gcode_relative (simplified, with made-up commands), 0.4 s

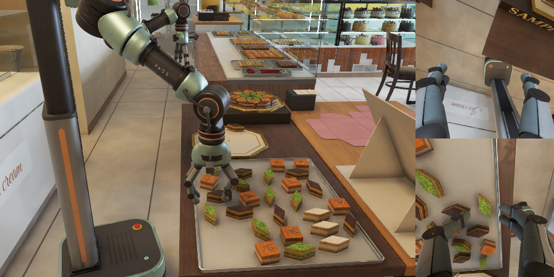R 231 -694 76, 0 0 -100, -94 35 0, 51, tips 0 -35 145, 12 34 147, -12 34 147. L 436 218 202, 0 0 -100, 0 -100 0, 126, tips 0 75 145, 12 -74 147, -12 -74 147. Base. Camera -29 -1360 546, 32 85 -41, 94 -35 1

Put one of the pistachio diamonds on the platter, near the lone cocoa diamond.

T1 G91 G1 X0.9 Y-0.8 Z-36.8 A0.0 B0.0 C0.0 S27.9
T1 M100 (thumb) 0.0 10.6 0.1
T1 M100 (index) 0.0 -10.3 0.1
T1 M100 (middle) 0.0 -9.0 -0.1
